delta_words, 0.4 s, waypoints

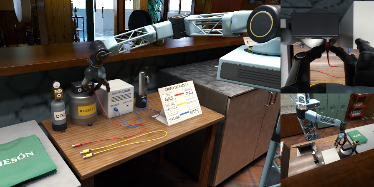R -269 489 1318, -24 90 37, 83 -1 56, 10, tips 0 -17 174, 30 95 176, 0 17 177, -30 95 176. Base. Camera 716, 1 36 93, 100 -3 0

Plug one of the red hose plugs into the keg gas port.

R left 9 up 1 away 12 tipaway 0 close 10t500528485i500500500m500453469r500501500 B501500500
